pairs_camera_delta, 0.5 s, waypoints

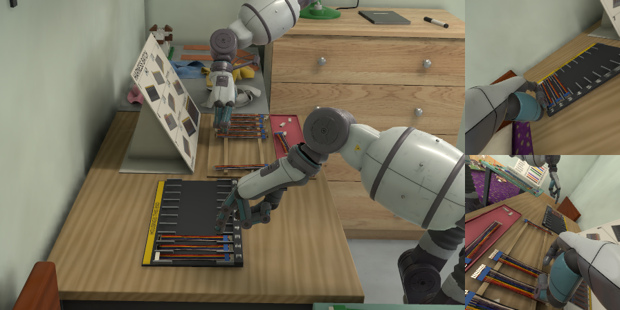R -22 -68 1713, -2 93 38, -10 37 -92, 11, tips 24 36 133, 26 80 136, 9 54 92. L 53 150 1142, -1 91 41, 100 1 2, 0, tips 44 -96 117, 40 -136 150, 7 -50 81. Base. Camera 697, 3 -91 -42

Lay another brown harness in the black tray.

R: position x=+2 y=+19 z=+9 grip=-1 thumb thumb_x=+0 thumb_y=+0 thumb_z=+0 index index_x=+0 index_y=+0 index_z=+0 middle middle_x=+0 middle_y=-1 middle_z=+0 | L: position x=+0 y=+0 z=+0 thumb thumb_x=+0 thumb_y=+0 thumb_z=+0 index index_x=+0 index_y=+1 index_z=+0 middle middle_x=+0 middle_y=+0 middle_z=+0 | base forward=+0 left=+0 turn_left=+0.0
